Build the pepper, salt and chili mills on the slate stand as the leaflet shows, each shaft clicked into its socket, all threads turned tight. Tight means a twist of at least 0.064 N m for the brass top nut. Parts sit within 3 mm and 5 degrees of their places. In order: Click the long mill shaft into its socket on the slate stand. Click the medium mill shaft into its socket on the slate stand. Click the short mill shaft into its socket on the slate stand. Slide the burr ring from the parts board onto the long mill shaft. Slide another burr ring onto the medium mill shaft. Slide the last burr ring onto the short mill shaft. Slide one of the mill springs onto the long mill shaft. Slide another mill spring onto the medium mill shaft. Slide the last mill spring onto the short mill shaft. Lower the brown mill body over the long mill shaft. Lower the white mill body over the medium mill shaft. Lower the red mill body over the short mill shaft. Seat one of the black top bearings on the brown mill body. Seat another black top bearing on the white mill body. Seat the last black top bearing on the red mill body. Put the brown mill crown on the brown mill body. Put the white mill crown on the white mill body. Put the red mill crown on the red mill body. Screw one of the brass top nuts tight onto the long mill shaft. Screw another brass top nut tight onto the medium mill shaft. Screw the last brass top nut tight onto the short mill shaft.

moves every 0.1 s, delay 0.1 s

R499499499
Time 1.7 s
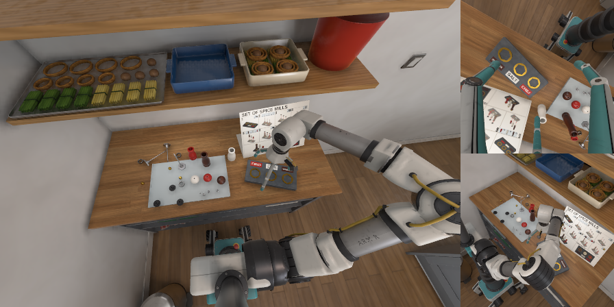C562 R542678324500600500400500491175t500404700i583548700m417548700e605584265

R499496499e497493495
R499488498e486475487
R499478498e477458481
R498470497e473450479
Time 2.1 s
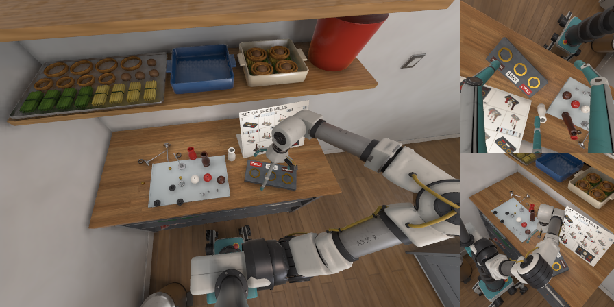C562 R542678324499600500400499491175t500404700i583548700m417548700e603582263

R498469498e479455485
R499473500e489465493
R499481501e498476500
R500491500
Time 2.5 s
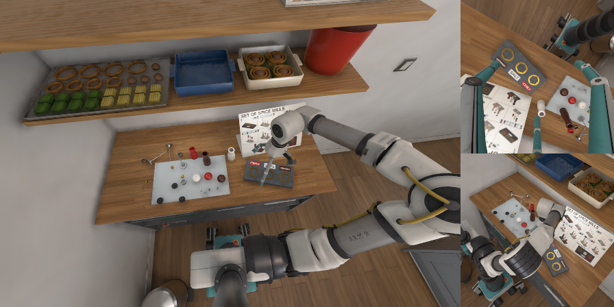C561 R542677331500600500400500491175t500404700i583548700m417548700e595576264

hold
hold
R499498499
hold
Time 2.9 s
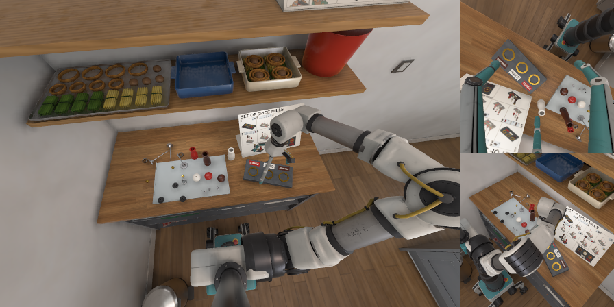C562 R542679332500600500400500491175t500404700i583548700m417548700e594575266

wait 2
R500498499
R502497499
R507496499501501501500
R513494499502501501500
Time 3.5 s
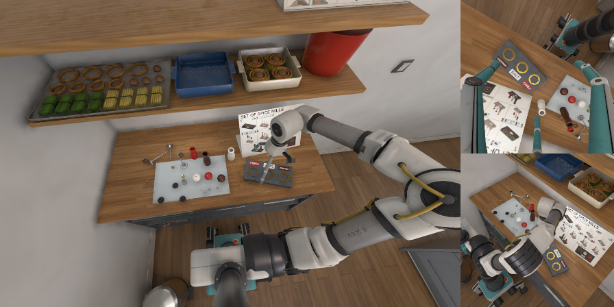C562 R542678332500600500400500491175t500404700i583548700m417548700e594575266

R520492499502501502500
R526491499503501503500
R530491498503501504500
R534492497503501505500
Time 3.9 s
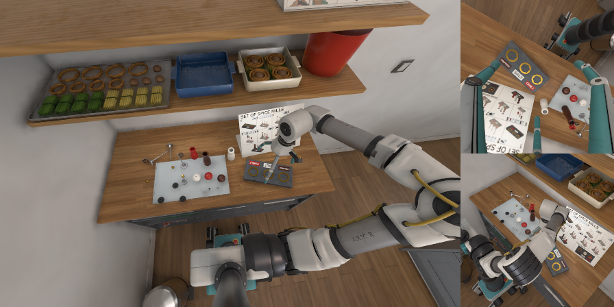C562 R547676332498600502400498492175t500404700i583548700m417548700e600577261

R537494495503501505500
R538496494503501506500
R538500492503500507500e543541471
R536505490503498507500e545549473
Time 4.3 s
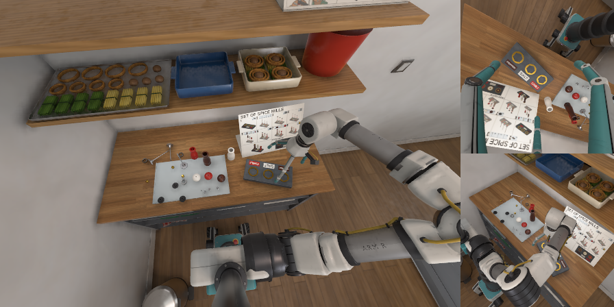C562 R560674332490599506401491493175t500404700i583548700m417548700e612585252

R533511490503496508500e544556477
R528516491502494509500e541560482
R521521492502492509500e538565488
R513526494502490509500e534569497
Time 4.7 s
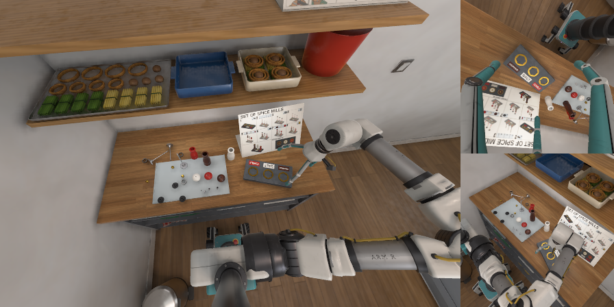C561 R571677329480598509402481489175t500404700i583548700m417548700e626603243

R504529496502487509500e530572504
R495532499501484508500e526574513
R486532502501482508500e519573523
R478532505502479506500e512568532
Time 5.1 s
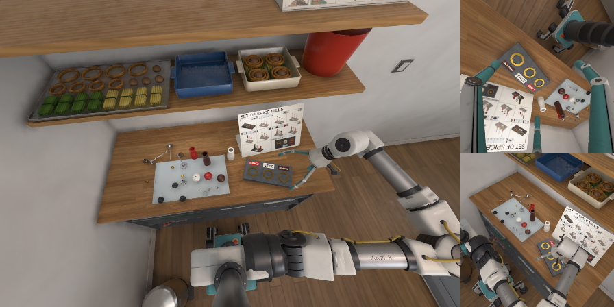C561 R573687328468594508408470475175t500404700i583548700m417548700e637627243

R470530508502477505500e506563540
R463527509503475503500
R458523510504474502500e494548552
R455519511505472500500e488538554
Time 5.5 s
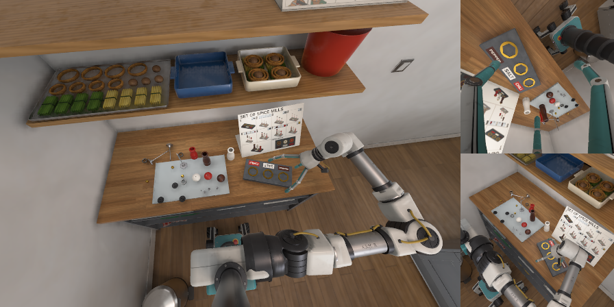C561 R564697329460592500420465452175t500404700i583548700m417548700e639650257

R453514511506472497500e483527557
R453511511506471495500e479518559
R454507511507472493500e475512559
R456504510507473492500e473504556
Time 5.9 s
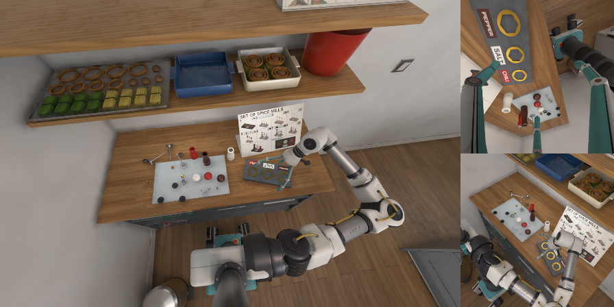C562 R551703332462592493437469429175t500404700i583548700m417548700e634662277

R459501509507474491500e473497551
R463499507507476490500e471491547
R468497507508477490500e470487542
R472496507508479489500e472485537
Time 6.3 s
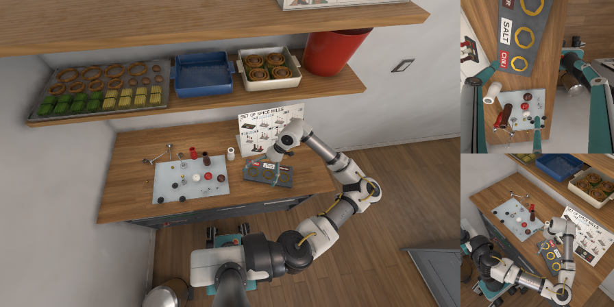C562 R537705336476596490463481409175t500404700i583548700m417548700e624662296

R476495506508482489500e475483531
R479495506507484490500e476483527
R483494505506487491500e480483521
R487495504505489492500e483484516
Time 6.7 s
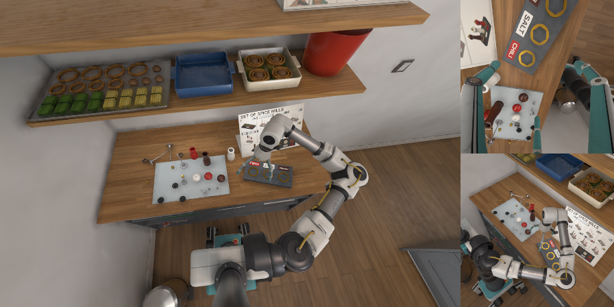C562 R529705339490599495484493402175t500404700i583548700m417548700e614656309

R490495503504492493500
R493496501503494495500
R495497500502496497500
hold
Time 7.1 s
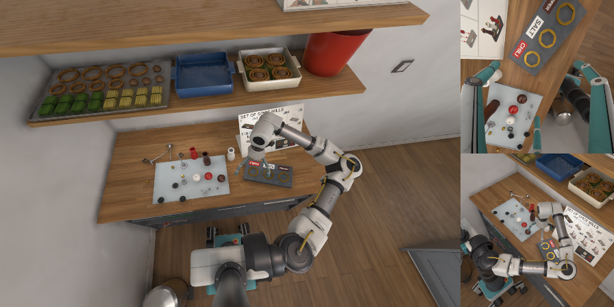C562 R526704341499600499495499400175t500404700i583548700m417548700e609652315

hold
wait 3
R498498498
hold
R497498498
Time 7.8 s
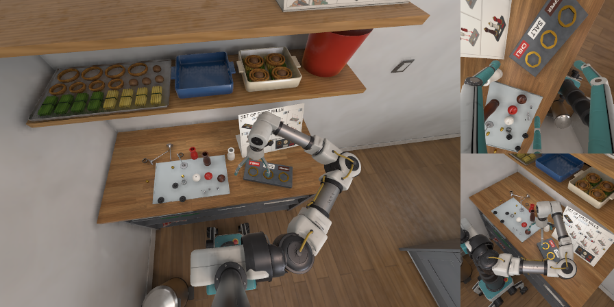C562 R526703341500600500496500400175t500404700i583548700m417548700e608652316

R498498498
hold
hold
B499500503
B496501512
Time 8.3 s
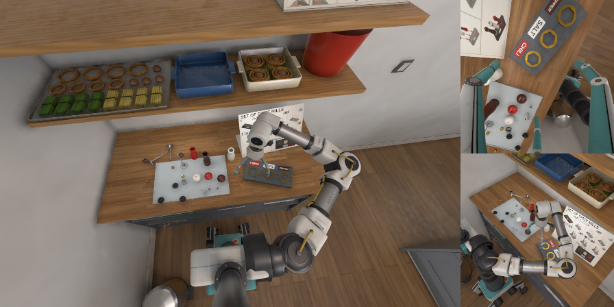C562 R526703341500600500496500400175t500404700i583548700m417548700e608651316

B492502526
B487504542
B482504555
B479505565
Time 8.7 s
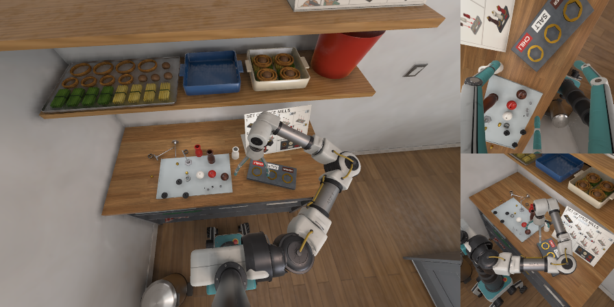C562 R525703341500600500496500400175t500404700i583548700m417548700e606651316

B477505572
B476505576
B475505577
B476505574
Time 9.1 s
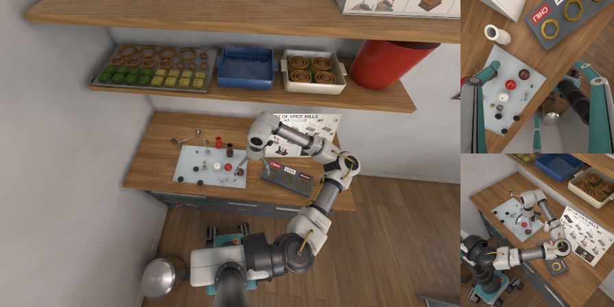C562 R526703341500600500496500400175t500404700i583548700m417548700e607651316

B478505567
B482504558
B486503547
B490502533
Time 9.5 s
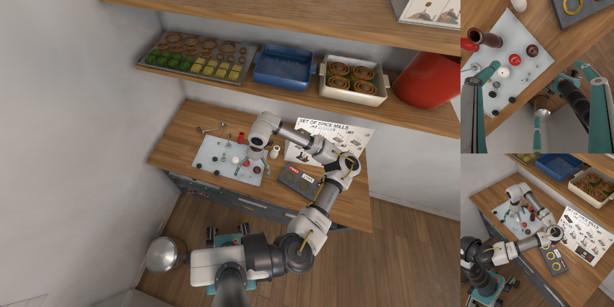C562 R526703341500600500496500400175t500404700i583548700m417548700e608652316

B494502517
hold
hold
hold
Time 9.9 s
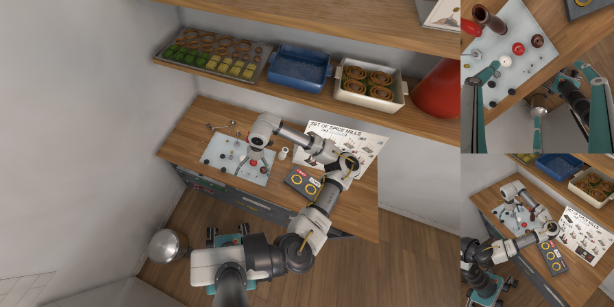C562 R526703341500600500496500400175t500404700i583548700m417548700e608652316

hold
R498500500
R497505509500501500500t500506500i495497500m505497500
R496512520500503500500t500512500i490494500m510494500
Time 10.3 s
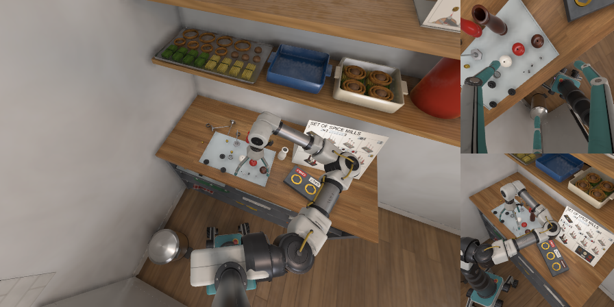C562 R526703341500600500496500400175t500404700i583548700m417548700e608652316

R493520533500505500500t500512500i490494500m510494500
R492527543500507500500t500511500i491495500m509495500
R491531550501509500500t500511500i490495500m510495500
R491532553501511500500t500511500i491495500m509495500
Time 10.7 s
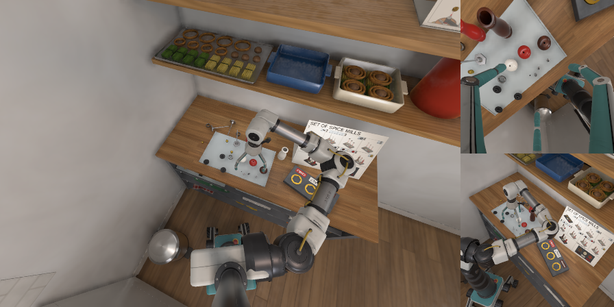C562 R524709351500600499492499400151t500419700i571541700m429541700e604654319

R490533553501512500500t500511500i491495500m509495500
R490532553501513500500t500511500i491494500m509494500
R490533553501512500500t500511500i491494500m509494500
R490532553501512500500t500511500i490494500m510494500
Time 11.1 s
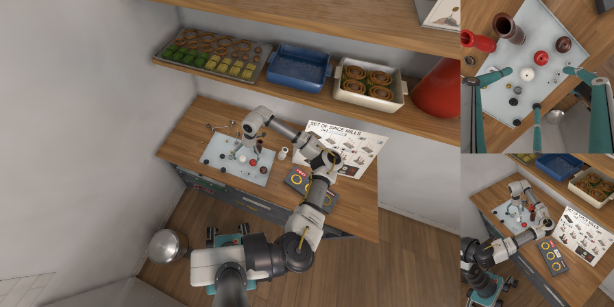C562 R521720369500600499478499402122t500434700i559534700m441534700e597659324

R491531551501510500500t500511500i490495500m510495500
R491529548502509500500t500511500i490495500m510495500
R493523539502506500500t500512500i490494500m510494500
R494517528502504500500t500512500i490494500m510494500
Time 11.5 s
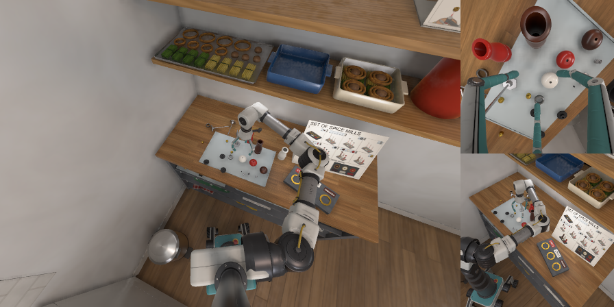C562 R519732387500600499466499406092t500449700i546527700m454527700e586663329

R497509515t500512500i490494500m510494500
Rt500512500i489494500m511494500
R499500501t500512500i489494500m511494500
Rt500512500i489494500m511494500
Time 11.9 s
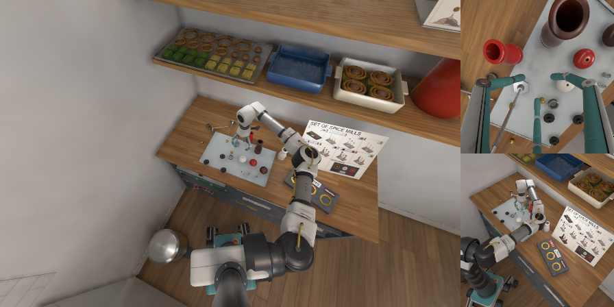C562 R518736394500600500463500407062t500465700i533519700m467519700e581665331

Rt500506500i495497500m505497500
Rt500503500i495497500m505497500
Rt500504499i496497499m504497499
Rt500509498i489494497m511494497
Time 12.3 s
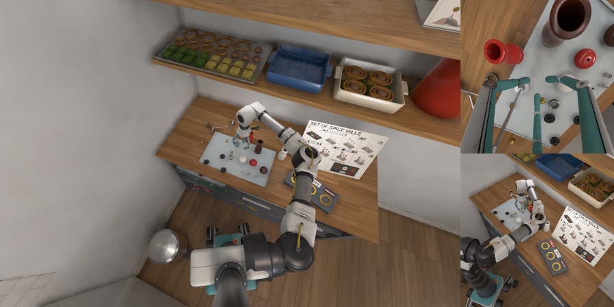C562 R518737395500600500463500407040t500476700i524514700m476514700e581665331

Rt500499500i499499500m501499500
Rt500496501
hold
hold
